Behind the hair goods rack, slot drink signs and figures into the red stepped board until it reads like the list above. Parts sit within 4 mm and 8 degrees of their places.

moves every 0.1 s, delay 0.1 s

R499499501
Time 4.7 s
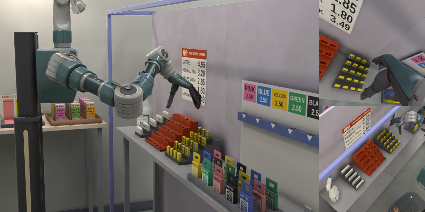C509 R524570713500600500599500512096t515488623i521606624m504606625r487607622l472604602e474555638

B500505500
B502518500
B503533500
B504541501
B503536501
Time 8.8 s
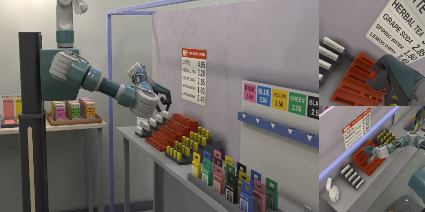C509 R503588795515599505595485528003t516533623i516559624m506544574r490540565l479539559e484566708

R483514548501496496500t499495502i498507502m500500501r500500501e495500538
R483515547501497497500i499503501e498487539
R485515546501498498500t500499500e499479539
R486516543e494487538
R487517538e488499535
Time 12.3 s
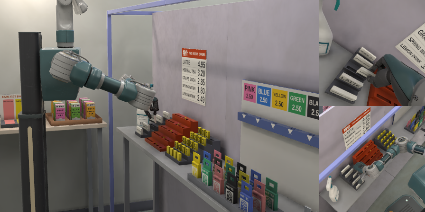C509 R490600817519598507592480533000t515536625i516556625m506544568r490540560l479540554e482565725

R494508447e506505452
R494513449t501510497m500500497l500501498e501508452
R495519456e498508456
R495524465m500501498r499501499l500501499e495509464
R496525479
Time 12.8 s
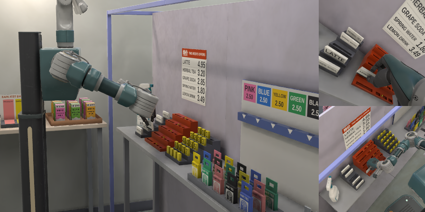C509 R488605791519598507593480532000t515536625i516556626m507544564r491541557l479541552e484568701

R498520491
R499511499r500502499
R499504501
hold
hold
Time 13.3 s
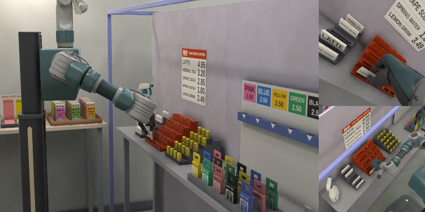C509 R487613785518598506593481532000t515536625i516556626m507545563r490543556l478542551e482571695

hold
hold
hold
R500499502
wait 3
R501502501499501505500
R503505501498501509500
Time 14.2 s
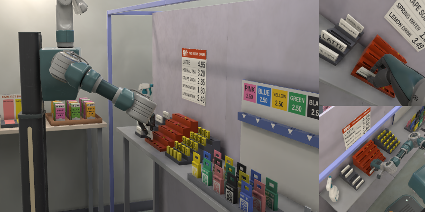C509 R487613785518598506593481532000t515536625i516556626m507545563r490543556l478542551e482571695

R504507501498501507500
R503508500
R500508500
R498508501
hold
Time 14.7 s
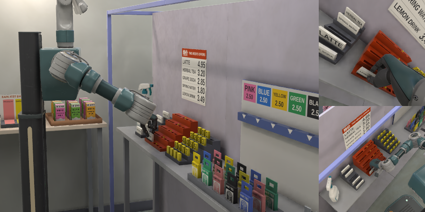C509 R489617785510599504594490531000t515536625i516556626m507545563r490543556l478542551e481572695

R499502501
hold
hold
hold
R499499501t501508498i501493498
Rt500503499i500498499
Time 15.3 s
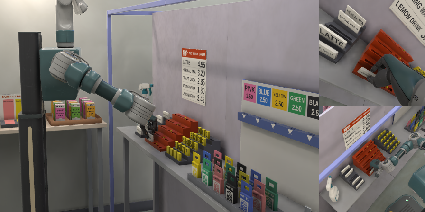C509 R488618785510599504594489531000t515536625i516556626m507545563r490543556l478542551e481573695

R499498501t500499500i500501500
R499499500500500499500t500499500i500501500
R498499500501500497500t500498500i500502500e502497498
R498500500501500497500t500498500i499502500
R498500501501500496500t500495500i499506500m500500502r500499501l500499501
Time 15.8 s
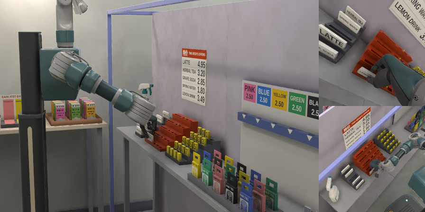C509 R488618785512599505594487531003t515534625i516558626m507545563r490543556l478542551e482572695

R498500501501500496500i499506500m500501504r500499502l500498504
R498496501m500500505r500498506l500499503
R499490501m500498507r500499504l501498504
R500479504r500497504l501499504
R501468509r500499505l501499504
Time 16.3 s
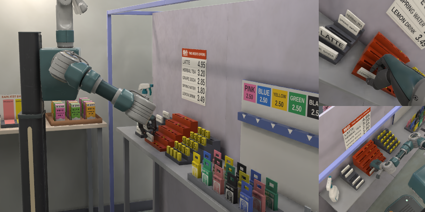C509 R488616785516598506594483531010t515529625i515564626m507545568r490541560l478540555e481572695

R505463523500499499500m500500502e510482523
R509464536m500500502l500500502e509481536
R511473548500499499500e505484544
R512482553500499499500m499500502r500500501e500489547
R512491556500499498500e496490549
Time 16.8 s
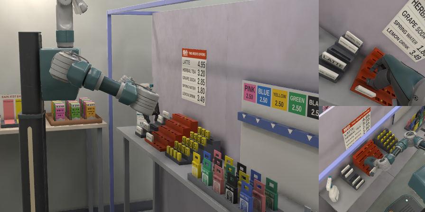C509 R492599802517598506593482532010t515529625i515564626m507543573r490540565l478539559e485563713

R513495556e493491548
R512498553e490492546
R511500548501500499500e488494541
R508502536
R505505523
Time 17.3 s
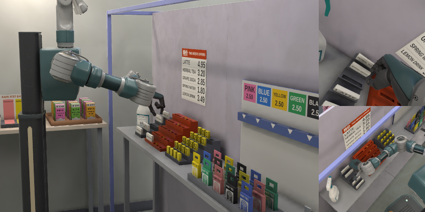C509 R498597829518598506592481533010t515529625i515564626m506543574r490540566l478539559e480559736

R503504510
hold
R500500499
hold
hold
